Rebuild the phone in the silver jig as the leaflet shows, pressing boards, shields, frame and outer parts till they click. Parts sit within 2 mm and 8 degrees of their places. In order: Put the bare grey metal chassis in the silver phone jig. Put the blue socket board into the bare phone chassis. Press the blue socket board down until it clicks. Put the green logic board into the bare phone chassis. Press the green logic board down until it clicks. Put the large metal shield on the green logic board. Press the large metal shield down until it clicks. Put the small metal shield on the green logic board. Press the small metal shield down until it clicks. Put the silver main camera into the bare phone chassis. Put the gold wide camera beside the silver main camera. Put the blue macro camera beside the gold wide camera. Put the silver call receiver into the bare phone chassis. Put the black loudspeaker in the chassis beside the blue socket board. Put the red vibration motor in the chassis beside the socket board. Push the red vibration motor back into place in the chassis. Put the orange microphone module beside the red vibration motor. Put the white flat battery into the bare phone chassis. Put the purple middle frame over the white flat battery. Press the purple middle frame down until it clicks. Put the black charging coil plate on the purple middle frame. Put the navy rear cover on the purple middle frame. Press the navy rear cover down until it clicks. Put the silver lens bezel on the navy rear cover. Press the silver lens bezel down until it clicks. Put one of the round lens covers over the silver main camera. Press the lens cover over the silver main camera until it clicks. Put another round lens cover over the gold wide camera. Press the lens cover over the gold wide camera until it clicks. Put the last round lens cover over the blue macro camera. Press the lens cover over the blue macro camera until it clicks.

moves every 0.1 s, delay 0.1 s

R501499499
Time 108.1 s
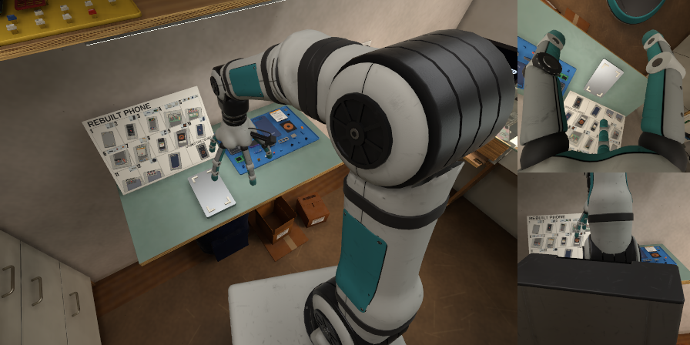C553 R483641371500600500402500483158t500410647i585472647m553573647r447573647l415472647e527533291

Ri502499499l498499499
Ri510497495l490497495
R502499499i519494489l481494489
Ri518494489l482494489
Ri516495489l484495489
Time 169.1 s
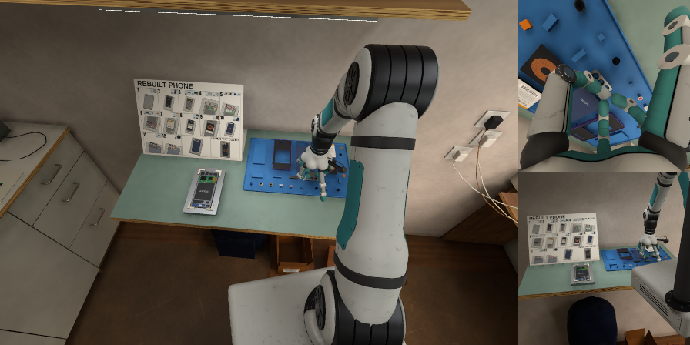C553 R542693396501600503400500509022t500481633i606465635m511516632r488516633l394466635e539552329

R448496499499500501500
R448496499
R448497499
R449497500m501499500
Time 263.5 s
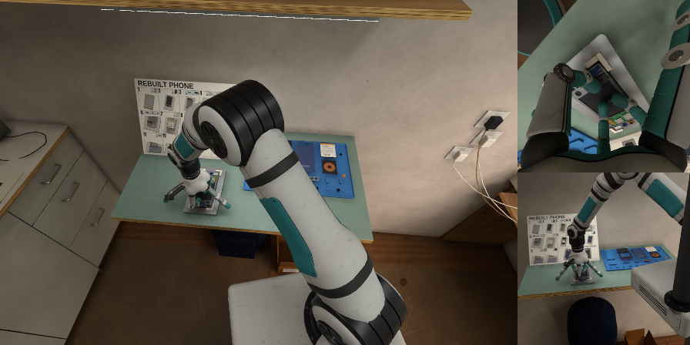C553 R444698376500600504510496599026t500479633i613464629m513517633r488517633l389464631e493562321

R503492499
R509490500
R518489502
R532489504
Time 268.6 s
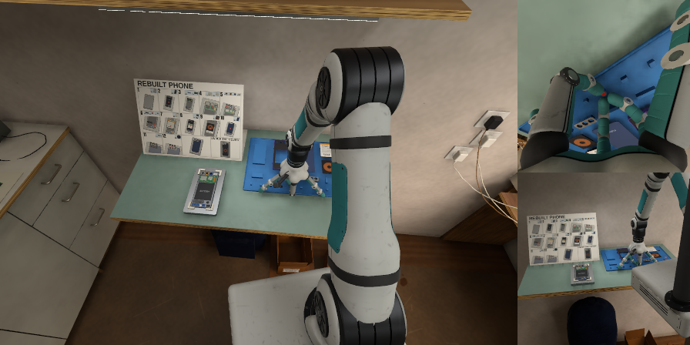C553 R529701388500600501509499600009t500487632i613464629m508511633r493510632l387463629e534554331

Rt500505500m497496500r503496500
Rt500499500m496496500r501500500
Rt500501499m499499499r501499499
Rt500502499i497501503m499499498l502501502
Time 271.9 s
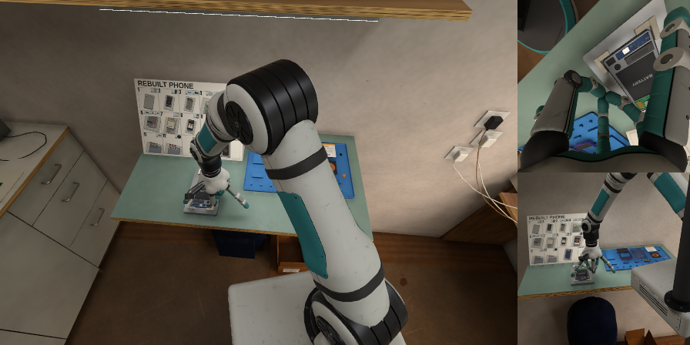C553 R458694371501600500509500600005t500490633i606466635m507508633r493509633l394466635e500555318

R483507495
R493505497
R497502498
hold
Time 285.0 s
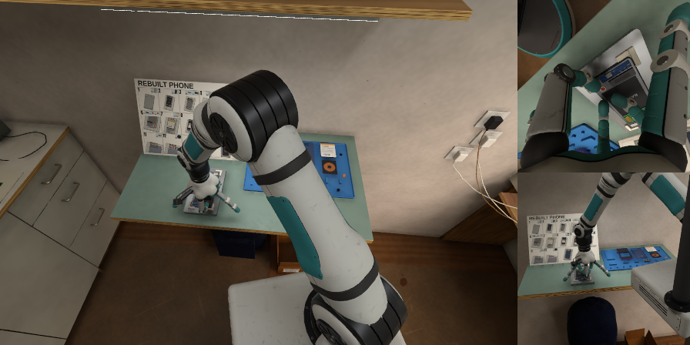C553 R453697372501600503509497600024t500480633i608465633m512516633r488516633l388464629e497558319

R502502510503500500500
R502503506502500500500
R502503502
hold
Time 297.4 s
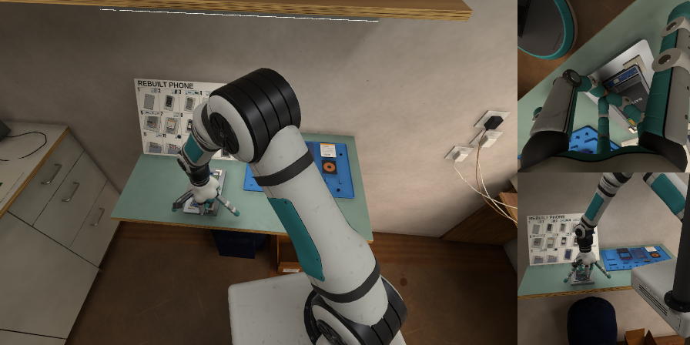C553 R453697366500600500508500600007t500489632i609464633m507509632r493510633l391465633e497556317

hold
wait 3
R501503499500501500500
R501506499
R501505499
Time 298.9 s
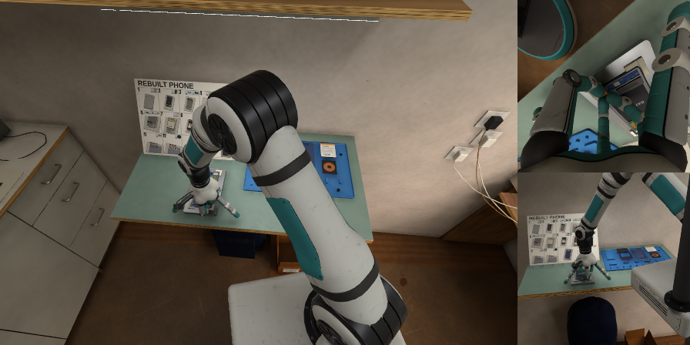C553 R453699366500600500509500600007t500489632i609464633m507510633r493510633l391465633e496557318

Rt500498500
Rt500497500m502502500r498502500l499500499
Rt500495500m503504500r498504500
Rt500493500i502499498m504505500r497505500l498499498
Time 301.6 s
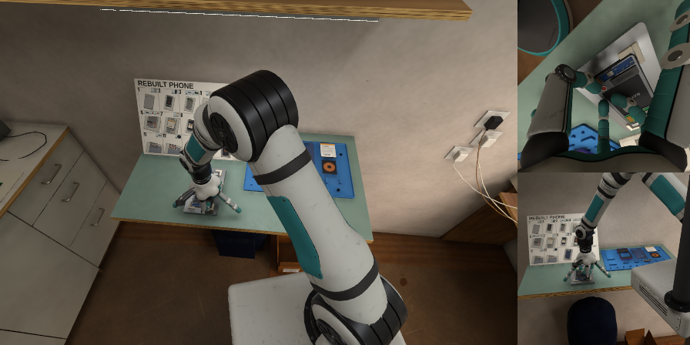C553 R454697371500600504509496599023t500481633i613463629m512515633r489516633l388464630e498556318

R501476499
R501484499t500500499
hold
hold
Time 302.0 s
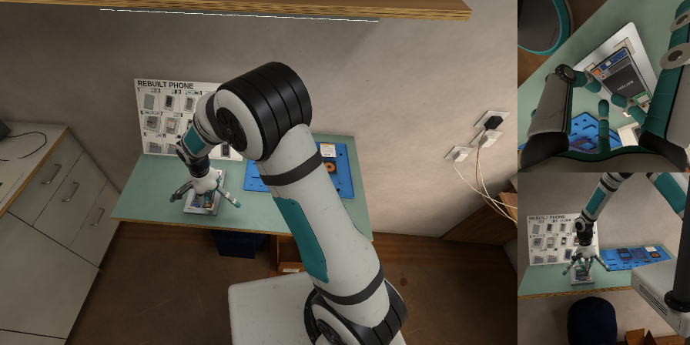C553 R454689371500600504509496600023t500481633i613463629m512515633r489516633l388464630e500553315

hold
hold
Rt500492507m505507507r495507507
Rt500472516m517525516r482524516
Rt500446516m532544516r468544516
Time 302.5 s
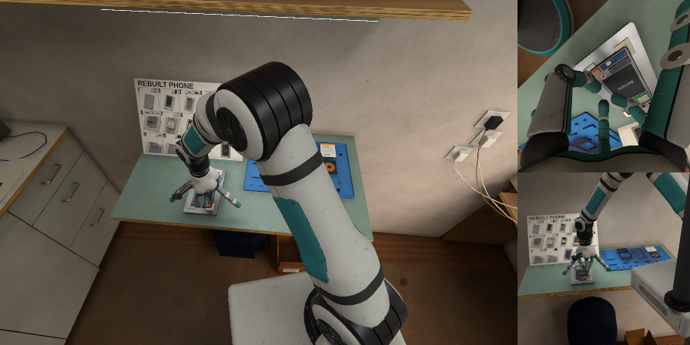C553 R454689371500600504509496600031t500476637i613463629m514519637r486519637l388464630e500553315

Rt500443507m533546507r467545507
Rr477532499
Rt500479496m514519496r487519496
hold
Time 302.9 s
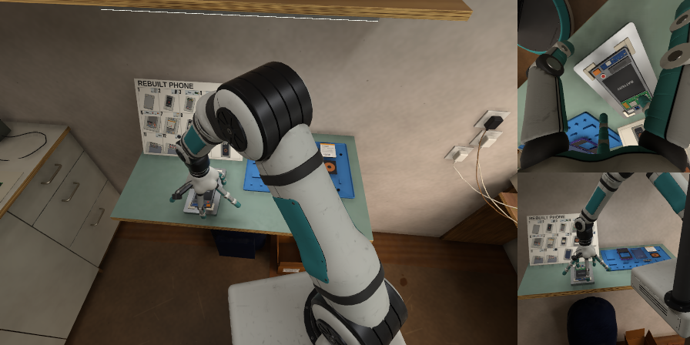C553 R454689371500600504509496600149t500416648i613463629m548566648r452566649l388464630e500553315

hold
hold
hold
R509497504t500508500m498497500r502497500
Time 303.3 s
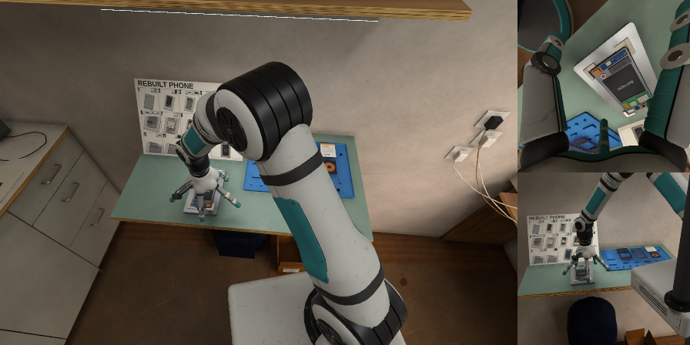C553 R454689371500600504509496600158t500410647i613463629m553573647r448573647l388464630e500553315

R519495509t500512500m495494500r504494500
R532495516t500512500m494492500r505492500
R542496521t500509499m494492499r505492499
R548497524499500500500t500506500m494492500r506492499
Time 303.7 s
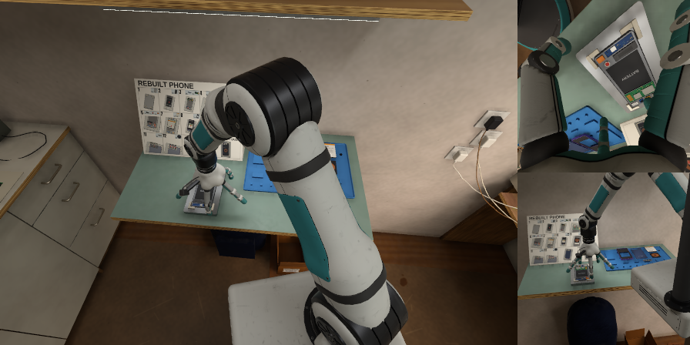C553 R463688377500600504509496600144t500422647i613463629m548566647r452565647l388464630e506551318

R549497525t500504500m494491500r506492499
R548498525t500504500m494491500r506492500
R548498525t500505500m493491500r506492500
R548498525t500506500m493491500r507491500
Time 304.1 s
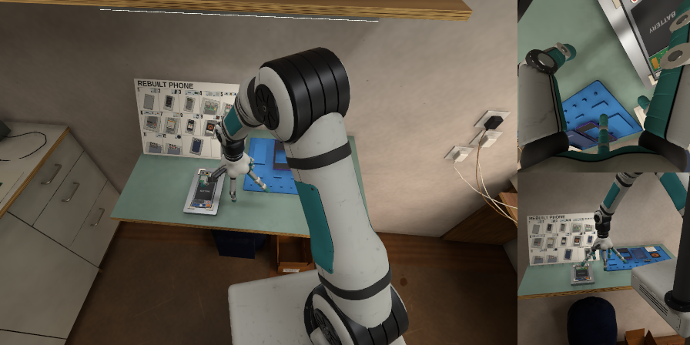C553 R483687387500600503509497600123t500429647i613463629m540555647r460555647l388464630e515551323

R548498525500500499500t500507500m493491500r507491500
R548499525t500508500m493491500r507491500
R548499524499500500500t500508500m493491500r507490500
R548499525t500508500m494491500r506491500
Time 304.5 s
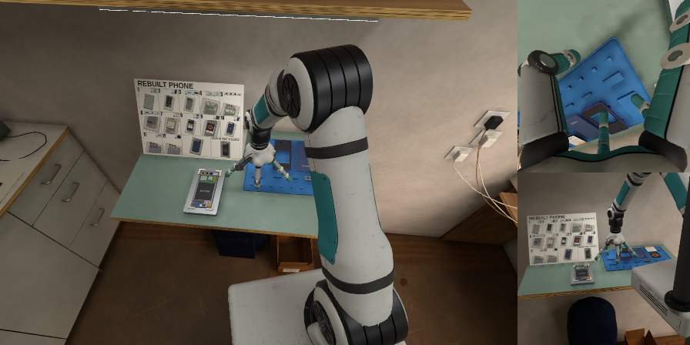C553 R503687398500600502509498600099t500438647i613463629m532545647r468545647l388464630e524553328

R548499525t500508500m497496500r503496500
R548501524t500508500m498496500r502497500
R548501525t500509500m499498500
R548501525500500499500t500505500
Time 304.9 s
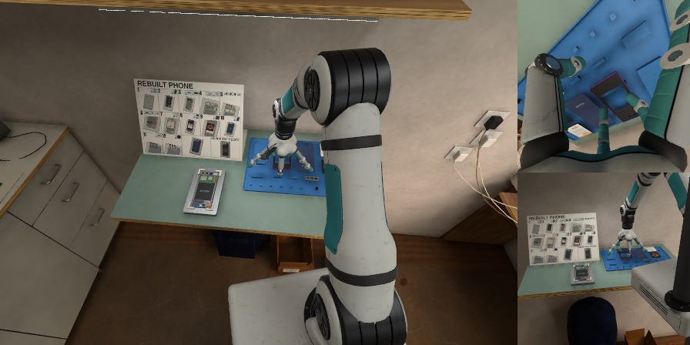C553 R524688409500600502509498600082t500448647i613463629m528538647r472539647l388464630e533557334

R548501525t500505500r501499500
R548502524t500504499i499500501m497497499r503496499l500500499
R548502524500500500500t500502500i500501500m500500499r500499500l499500499
R548501524i501500500l498499498
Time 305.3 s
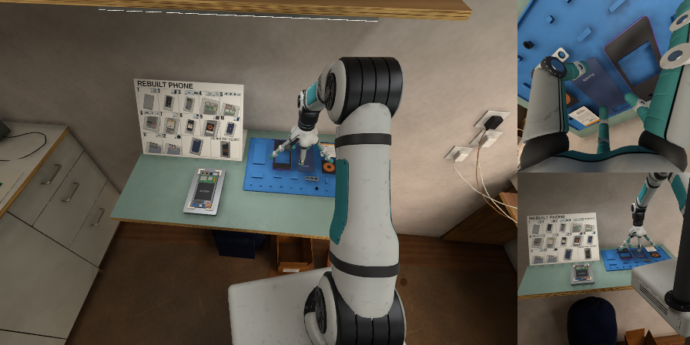C553 R544689420500600501509499600074t500454646i613463629m526536646r474536646l389464631e542564340

R547502525m501501500
R545504524500500500500r500501500
R541506521l499500499
R531508515500500499500
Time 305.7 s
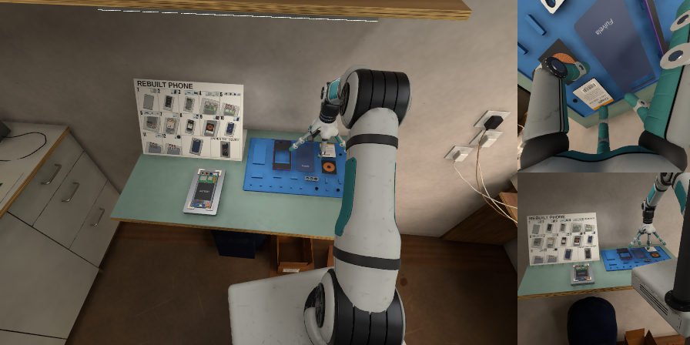C553 R563690431499600500509500600076t500454647i613463629m527537646r473537647l387463629e551575346

R519509509
R509506504l498499498
R504502501
R502499500l498499498
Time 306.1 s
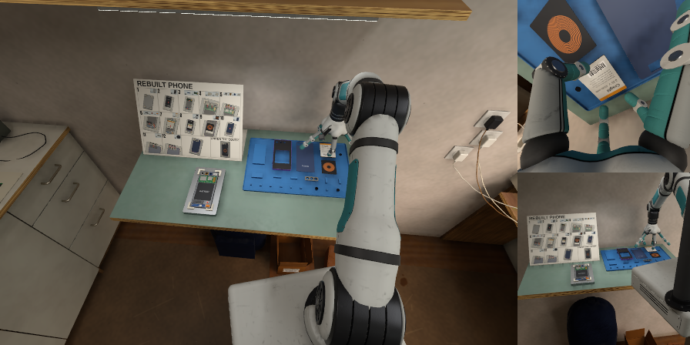C553 R571694435500600500508500600076t500454647i613463629m527537646r473537647l388464630e554580348

hold
hold
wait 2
R499499499
R498499499
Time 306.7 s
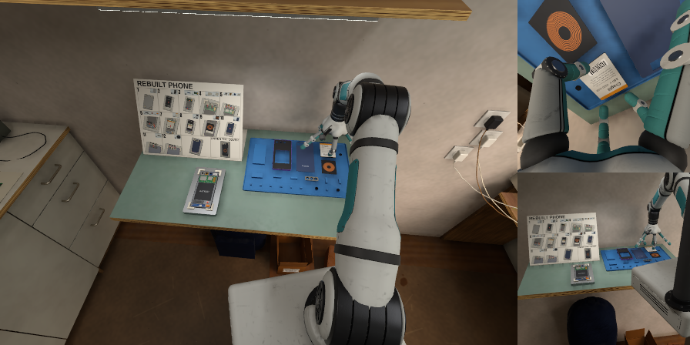C553 R571694435500600500509500600076t500454647i613463629m527537646r473537647l387463629e554580348

hold
hold
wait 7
R500504499
R499508499
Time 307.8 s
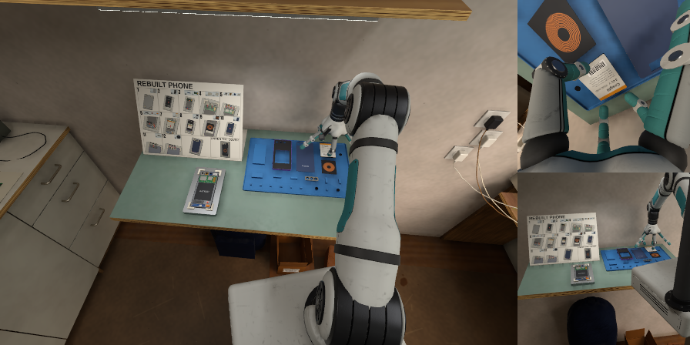C553 R571694435500600500509500600076t500454647i613463629m527537646r473537647l387463629e554580348

R499509499
R500507499
hold
hold
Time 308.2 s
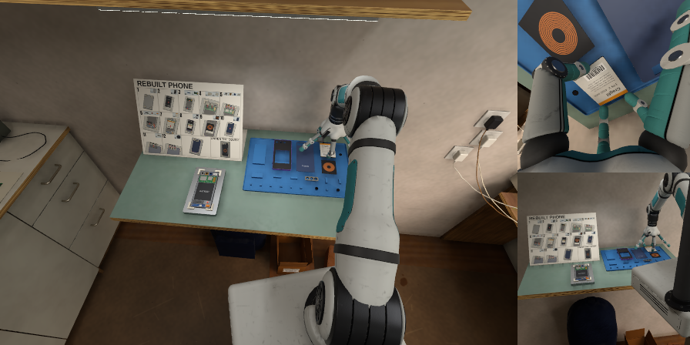C553 R570697435500600500509500600076t500454647i613463629m527537646r473537647l387463629e554582349

R500500498
hold
Rt500502500m499499500r501498500
Rt500505500m497497500r503496500
hold
Rm498496500
Rt500503499i499500501m500498500r501498499l501500501
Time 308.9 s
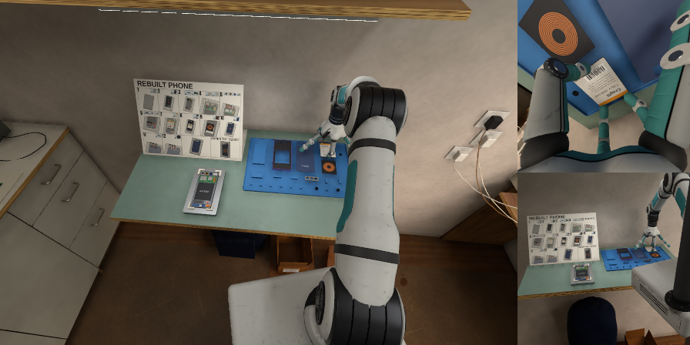C553 R570697435500600500509500600072t500457647i613463629m526536647r475536647l387463629e554582349

Rt500506498i495501505m498496499r503495498l503501503
Ri494502505l506502506
Ri494502505r502496499l507503507
Ri494502505l507502506
Ri494502505l505502504
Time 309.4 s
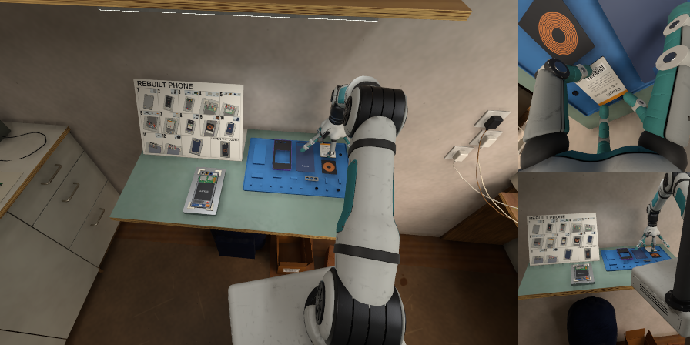C553 R570697435500600500509500600070t500459646i607465634m525536646r475535646l393465634e554582349

Ri494502505
R500500499i494502504l502501501
R500498499l502501502
R500495499l504501502
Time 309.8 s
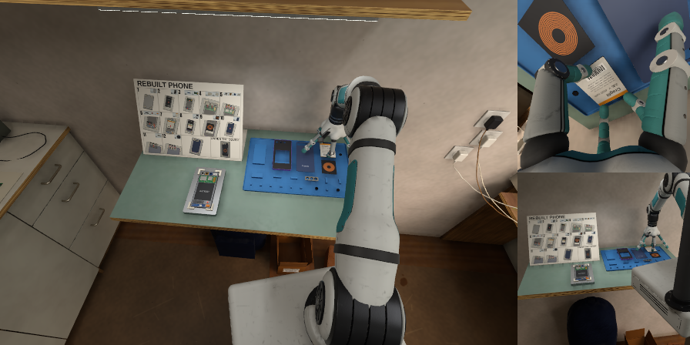C553 R570697435500600500509500600070t500459646i600468640m525536646r475535646l398467638e554582349

R500493499i497501502l504501503
R500492499i496501502l503501502
Rl503501502
Rl501500500
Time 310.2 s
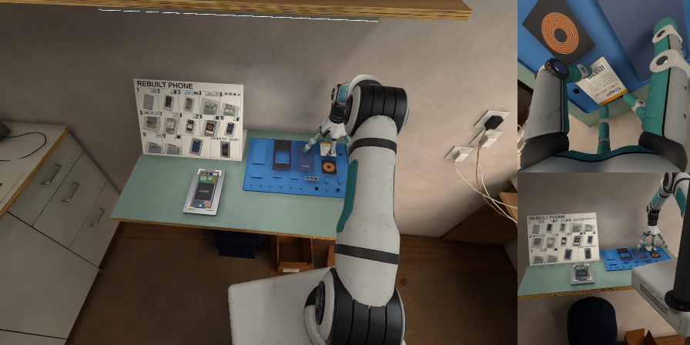C553 R570695435500600500509500600069t500459646i596469642m525536646r475535646l401468641e554580348

R500499499i498501501l501500500
Rl501500500
R499497498l503501501
R494492496
R485487493
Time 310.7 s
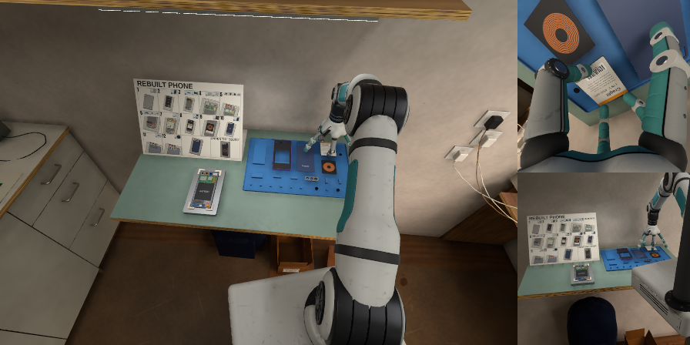C553 R570695435500600500509500600069t500459646i594470643m525536646r475535646l405469642e553579348

R471486487
R458488481
R452490478
R450493478
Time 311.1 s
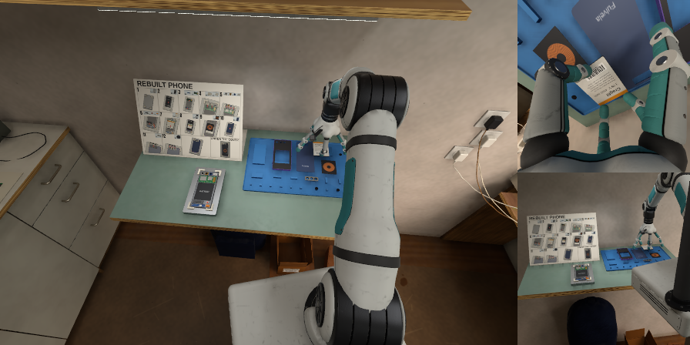C553 R556690429500600501509499600069t500458646i594470643m525536646r475535646l406469642e545569343

R450495478
R451496478
R451496478
R451496478
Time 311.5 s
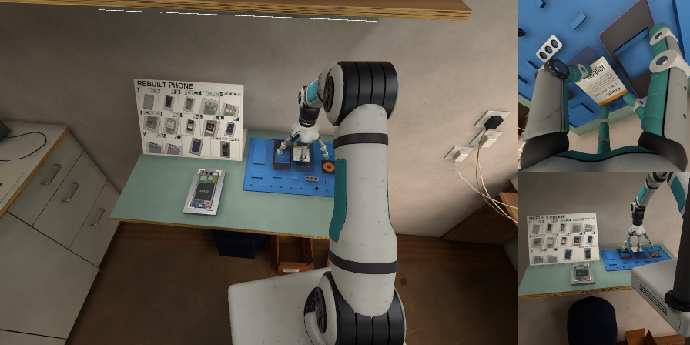C553 R535688420501600501509499600069t500458646i594470643m525536646r475535646l406469642e536562338

R451496478
R451497478
R451498478
R451499478500500501500
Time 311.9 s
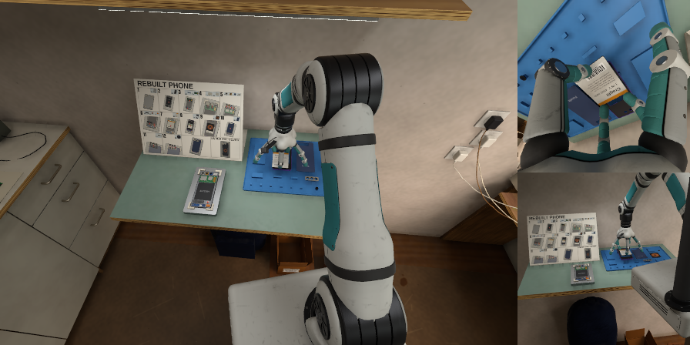C553 R514687411501600500509499600069t500458646i594470643m525536646r475535646l406469642e526558333

R452499478
R452500478
R451500478
R451501478
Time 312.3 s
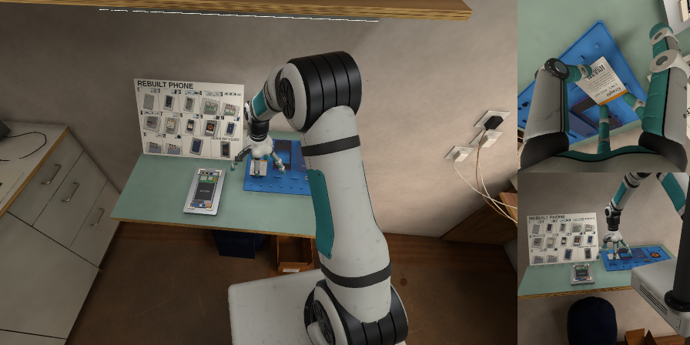C553 R492687402501600501509499600069t500458646i594470643m525536646r475535646l406469642e516556329

R452501478
R452501478
R452502479
R453502479
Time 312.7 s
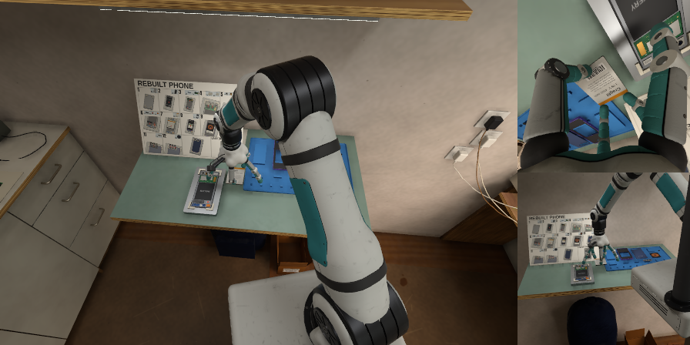C553 R471688393501600501509499600069t500458646i594470643m525536646r475535646l406469642e506557326

R455504479500500501500
R458505481
R469507485
R481508490
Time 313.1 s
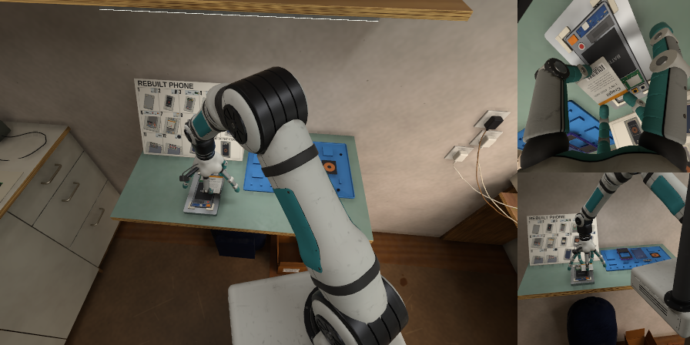C553 R452691385500600501509499600069t500458646i594470643m525536646r475535646l406469642e498561323

R491506495
R497502498
R500500499
hold
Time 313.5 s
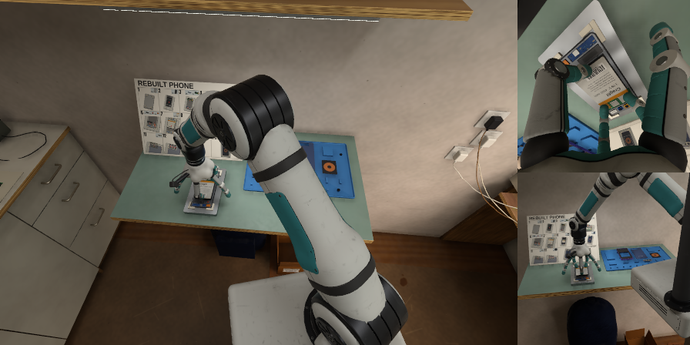C553 R448693383500600501509499600069t500458646i594470643m525536646r475535646l406469642e496562323

hold
hold
R501498499
hold
R502498499
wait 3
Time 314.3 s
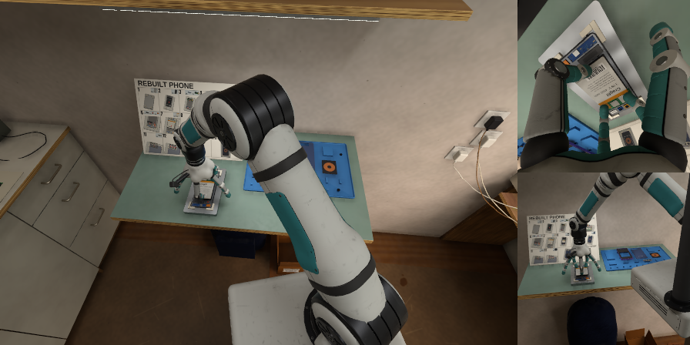C553 R448693383500600501509499600069t500458646i594470643m525536646r475535646l406469642e496562323

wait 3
R502501499
R502504499
R501505499
R501503500
R501501499
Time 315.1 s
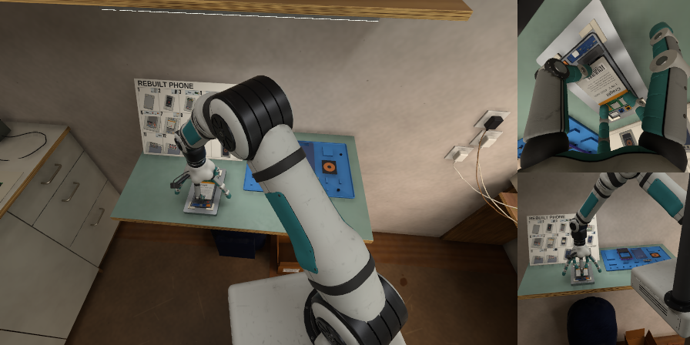C553 R448695383500600501509499600069t500458646i594470643m525536646r475535646l406469642e496563324

hold
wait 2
Rt500503499i502499499l499500500
Rt500501500i509497494m500499500r500499500l492498496
Rt500497500i515495490m501501500r498501500l485495490
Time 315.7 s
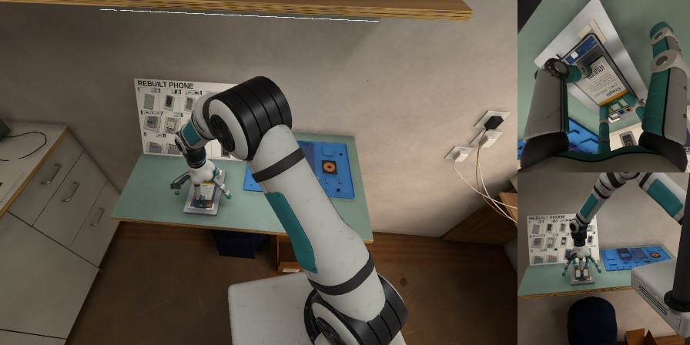C553 R448695383500600501509499600069t500458646i596469642m525535646r476535646l404469641e496563324

Rt500496500i515495489m502501500r498502500
Ri512496491l489496491
Rm501501500l493498494
Rt500498501
